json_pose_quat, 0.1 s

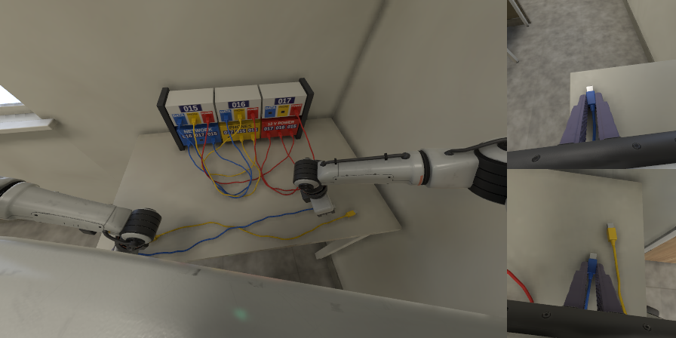R 421 -211 16, 12 -49 -86, -97 -25 0, 15. L 171 433 17, -20 65 -74, 96 30 1, 15. Base. Camera 142 10 578, 58 8 -81, 14 -99 0
{"right": {"position": [0.421, -0.211, 0.016], "rotation": [0.161, 0.762, -0.593, 0.206], "gripper": 0.015}, "left": {"position": [0.171, 0.433, 0.017], "rotation": [0.290, -0.552, -0.751, -0.217], "gripper": 0.015}, "base": [0.000, 0.000, 0.000]}

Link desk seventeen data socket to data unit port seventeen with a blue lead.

{"right": {"position": [0.425, -0.209, 0.021], "rotation": [0.157, 0.772, -0.580, 0.209], "gripper": 0.009}, "left": {"position": [0.178, 0.435, 0.024], "rotation": [0.284, -0.563, -0.745, -0.218], "gripper": 0.009}}
